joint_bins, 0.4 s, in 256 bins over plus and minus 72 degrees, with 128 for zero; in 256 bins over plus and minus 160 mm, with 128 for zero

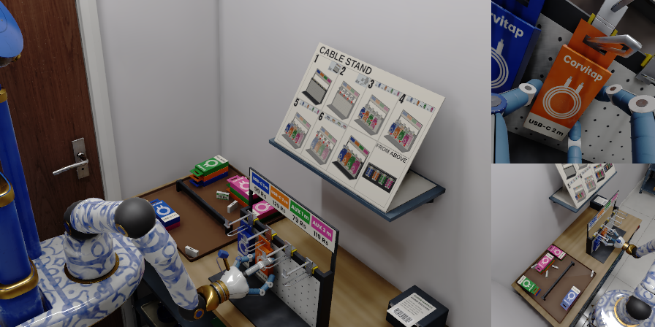R joints 88 53 19 120 102 75 -84, 433 -356 117, 100 0 3, 0 -100 0, 65, tips 0 -50 147, 30 19 146, -30 20 146. Torso joints 477. Base. Camera -404 -1342 1290, 51 67 -54, 79 -61 0

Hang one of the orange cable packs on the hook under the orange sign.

128 128 128 128 128 128 128 139 128 123 128 134 132 128 122 132 128 128 128 128 128
